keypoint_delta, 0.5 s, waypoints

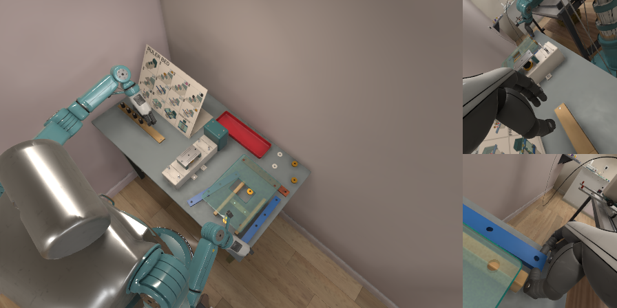R 125 1124 134, 16 97 20, 78 0 -63, 15, tips 17 25 106, 18 67 108, 6 44 71. L -312 984 644, 0 100 0, -75 0 66, 34, tips 15 -22 124, 24 -72 125, 6 -72 125. Base. Camera 1120, 6 90 44, 100 -7 0

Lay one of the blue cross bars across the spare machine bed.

R476501469513499489490499507t500509498i502489496m500500495 L502500500496500503502500497t500500500i500500499m500500500 B500500500
